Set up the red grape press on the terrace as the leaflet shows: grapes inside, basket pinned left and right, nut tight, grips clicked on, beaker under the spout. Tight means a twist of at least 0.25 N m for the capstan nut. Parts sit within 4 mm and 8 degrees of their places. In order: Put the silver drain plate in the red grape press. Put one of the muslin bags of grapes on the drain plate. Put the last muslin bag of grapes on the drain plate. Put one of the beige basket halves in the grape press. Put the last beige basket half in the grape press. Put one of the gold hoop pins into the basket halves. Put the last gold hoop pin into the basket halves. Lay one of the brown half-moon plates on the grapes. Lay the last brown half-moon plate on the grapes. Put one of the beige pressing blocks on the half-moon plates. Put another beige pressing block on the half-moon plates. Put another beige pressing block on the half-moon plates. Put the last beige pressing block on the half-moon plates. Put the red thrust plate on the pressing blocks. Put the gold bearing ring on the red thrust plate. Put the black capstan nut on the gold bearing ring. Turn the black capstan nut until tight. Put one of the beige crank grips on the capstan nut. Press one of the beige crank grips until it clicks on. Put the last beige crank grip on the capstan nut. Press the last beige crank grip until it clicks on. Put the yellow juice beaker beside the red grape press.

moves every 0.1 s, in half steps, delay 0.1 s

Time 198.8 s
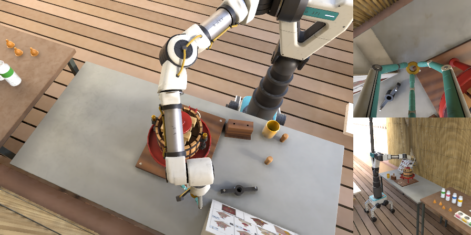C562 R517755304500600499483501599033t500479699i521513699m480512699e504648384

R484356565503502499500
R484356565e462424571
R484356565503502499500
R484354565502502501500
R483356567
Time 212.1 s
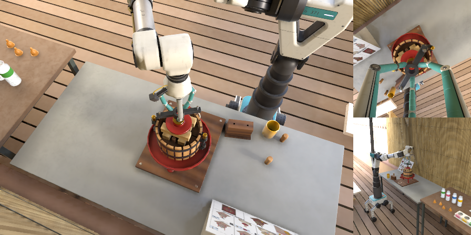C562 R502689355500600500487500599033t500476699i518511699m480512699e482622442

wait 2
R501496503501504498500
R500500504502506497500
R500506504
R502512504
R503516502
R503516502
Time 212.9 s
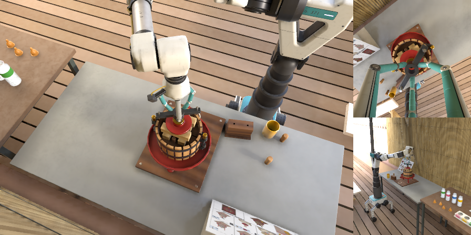C562 R501691356501600501490499600033t500476699i518511699m480512699e481622442

R503512502
R503504502
hold
hold
R502498501501500498500
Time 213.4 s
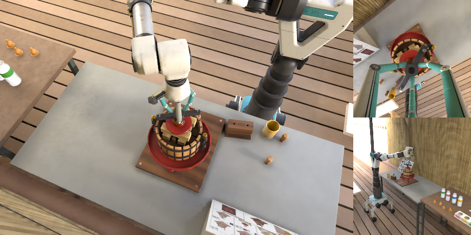C562 R501693356501600501490499600033t500476699i518511699m480512699e481623442

hold
hold
R503498502
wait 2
R503496502500538500500
R503496502500578500500e499500509
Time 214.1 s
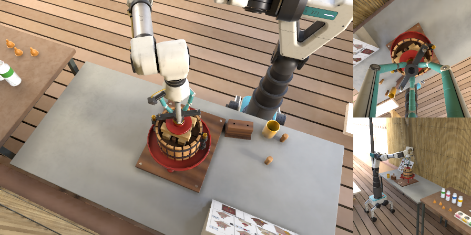C562 R501693356502600501490499600033t500476699i518511699m480512699e481624442

R502496504499608502500
R504496505499616502500
R505496503500618500500m518485492
R503496502500620500500
R503496502500620500500
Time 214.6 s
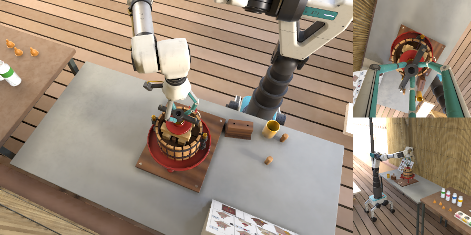C562 R502693356502600500555499583033t500476699i518510699m480512699e481623443

R505496503500620500500
R506496501500620500500
R504496500500614500500
R504496500500580500500
R503496502500544500500
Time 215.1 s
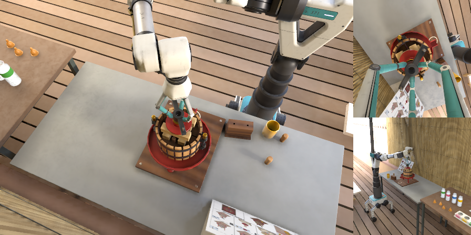C562 R502694356501600498599499511033t500476698i518511699m480512699e481624444

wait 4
R503498502t500508498i491495497m509492496
Rt500499500i500500501m501500500
Ri501500500m499500500
Rt500499500i501501500m499501500
Rt500499500i502501500m498501500
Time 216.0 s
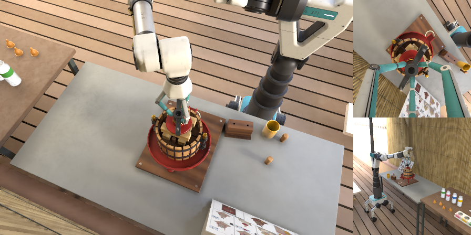C562 R502694356501600498600499492037t500474699i520512699m478514699e481624444

Rt500498500i502501500m498501500
Rt500493500i508504500m494502500
Rt500494500m495502500
Rt500497501
hold
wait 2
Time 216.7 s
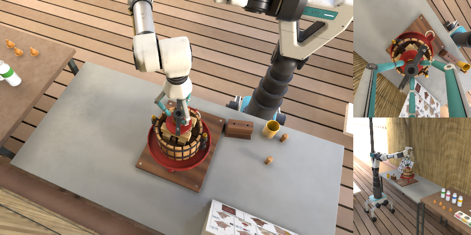C562 R502694356501600498600499492052t500468700i528516699m472516699e481624444

R502486501
R502470501
R504452500
R504444500
R503452502
R502470501
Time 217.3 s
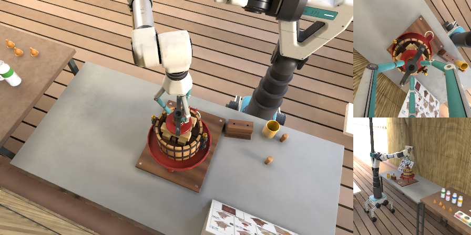C562 R502688356501600498600499492052t500468700i528516699m472516699e481622444

hold
hold
R504496500
hold
hold
hold
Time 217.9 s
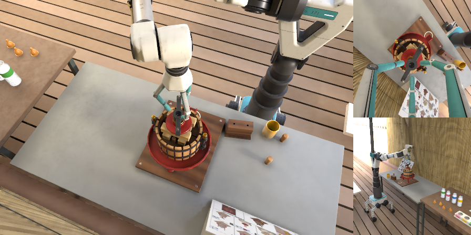C562 R502684356501600498600499492052t500468700i528516699m472516699e482621443

Rt500506501i499499502m501499502
Rt500532504i493498507m506496507
Rt500564498i483494510m515490510
Rt500586481i475492509m522486510
Rt500572471i476491505m521487505
Rt500543475i486495502m512492501
